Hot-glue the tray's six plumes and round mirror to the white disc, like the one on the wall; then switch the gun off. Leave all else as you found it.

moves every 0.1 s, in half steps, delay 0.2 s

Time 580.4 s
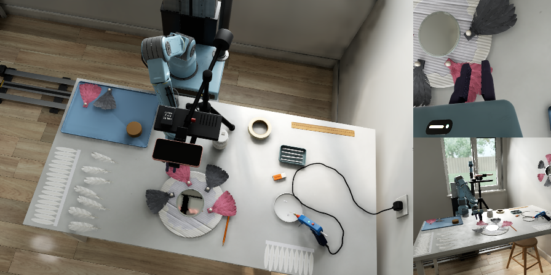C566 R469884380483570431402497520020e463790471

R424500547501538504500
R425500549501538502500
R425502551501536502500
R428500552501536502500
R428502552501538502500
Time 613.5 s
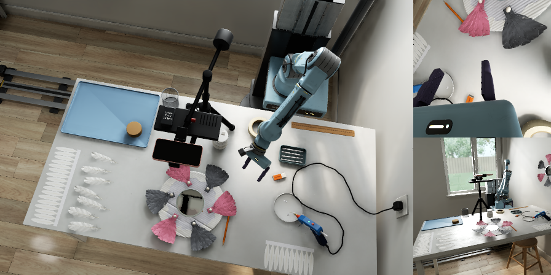C566 R555869373457572445433515573072e622784449

R633526395475512501500
R638526406474508499500
R646530416473506497500e582556468
R642528430471506496500
R645528442470504494500
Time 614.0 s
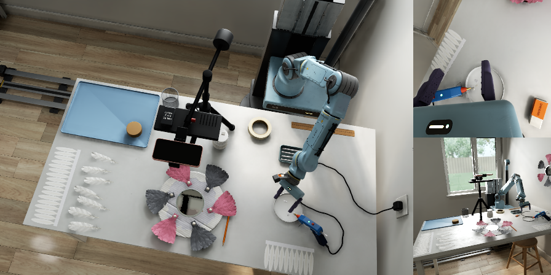C566 R589877343449559438443530576072e642798434

R635526456474502493500
R633526466473500491500
R622524477475500490500
R608522484479498491500
R594518489482498492500
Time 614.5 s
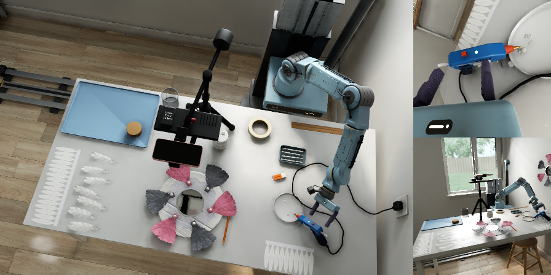C566 R627885328450545426448553567072e663812430

R579516493484498493500
R563514497487498494500
R547512499490498495500
R530506501494500496500
R513502501
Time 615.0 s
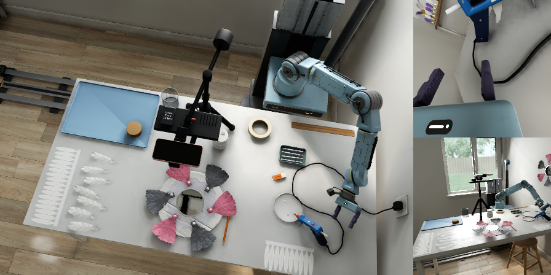C566 R651889325454535419452567557072e675821431

R502500499
hold
R500500500
hold
hold
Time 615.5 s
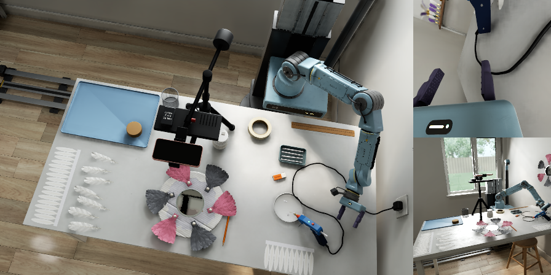C566 R655890325454534418453569555072e677822431

B500499500
B500490500
B500476500
B500461500
B500453500
B500454500
B500463500
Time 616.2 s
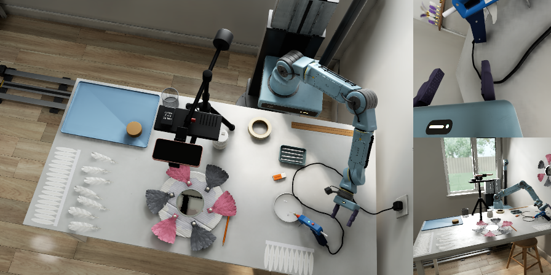C566 R646890327454534418453569555072e668822433

B500478500
hold
hold
hold
hold
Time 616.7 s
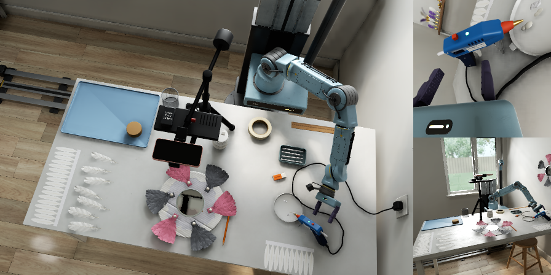C566 R630890330454534418453569555072e651822436

hold
hold
R498516477
R495532453500498500500
R489536444
